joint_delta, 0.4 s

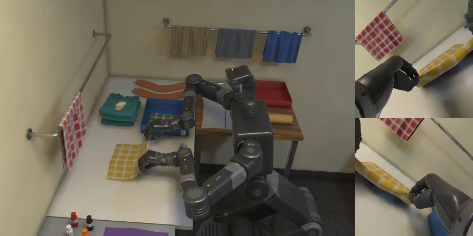R joints 97 44 -101 132 7 -79 95, 523 -95 74, 56 9 -82, 81 12 57, 0, tips 16 40 123, 21 54 125, 4 55 125, -13 54 121, -27 53 110. L joints 93 50 -96 134 6 -76 91, 522 126 74, 57 -7 -82, -81 10 -57, 0, tips 16 -39 123, 21 -53 125, 4 -52 125, -13 -46 121, -28 -50 110. Torso joints 184. Base. Camera 338 1476 1246, 2 -83 -55, -100 -6 4

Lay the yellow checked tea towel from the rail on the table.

R445497453549399438536500t500510497i499493497m500497499r500500500l500500500 L436503460550391446532500t501489496i499506498m500504498r500500500l500500500 B500500500
